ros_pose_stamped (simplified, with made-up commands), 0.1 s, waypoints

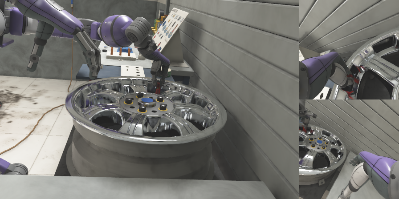R 418 -311 1043, 0 0 -100, 100 0 0, 96, tips 15 -12 123, 21 106 124, 4 106 125, -13 107 122. L 679 137 879, 0 0 -100, -83 -56 0, 2, tips 15 -34 124, 16 -58 125, 6 -44 73, -10 -40 65. Base. Camera 525 -830 1197, 12 92 -37, 99 -9 10
right_pose: {position: {x: 0.4178, y: -0.3107, z: 1.0427}, orientation: {x: -0.707, y: -0.707, z: 0.000, w: 0.000}}
right_gripper: {position: 0.0960}
right_thumb: {thumb_x: 0.0150, thumb_y: -0.0120, thumb_z: 0.1231}
right_index: {index_x: 0.0211, index_y: 0.1056, index_z: 0.1242}
right_middle: {middle_x: 0.0039, middle_y: 0.1063, middle_z: 0.1253}
right_ring: {ring_x: -0.0125, ring_y: 0.1067, ring_z: 0.1216}
left_pose: {position: {x: 0.6787, y: 0.1365, z: 0.8790}, orientation: {x: -0.883, y: 0.470, z: -0.001, w: 0.002}}
left_gripper: {position: 0.0015}
left_thumb: {thumb_x: 0.0152, thumb_y: -0.0340, thumb_z: 0.1245}
left_index: {index_x: 0.0159, index_y: -0.0576, index_z: 0.1251}
left_middle: {middle_x: 0.0065, middle_y: -0.0436, middle_z: 0.0733}
left_ring: {ring_x: -0.0098, ring_y: -0.0401, ring_z: 0.0653}
base: {forward: 0.0000, left: 0.0000, turn_left: 0.000}

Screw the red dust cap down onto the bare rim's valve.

right_pose: {position: {x: 0.4183, y: -0.3108, z: 1.0431}, orientation: {x: -0.707, y: -0.707, z: 0.000, w: 0.000}}
left_pose: {position: {x: 0.6788, y: 0.1363, z: 0.8788}, orientation: {x: -0.876, y: 0.482, z: -0.001, w: 0.002}}
left_gripper: {position: 0.0006}
left_thumb: {thumb_x: 0.0162, thumb_y: -0.0486, thumb_z: 0.1202}
left_index: {index_x: 0.0177, index_y: -0.0463, index_z: 0.1207}
left_middle: {middle_x: 0.0065, middle_y: -0.0436, middle_z: 0.0687}
left_ring: {ring_x: -0.0098, ring_y: -0.0404, ring_z: 0.0610}
base: {forward: 0.0004, left: -0.0004, turn_left: 0.000}
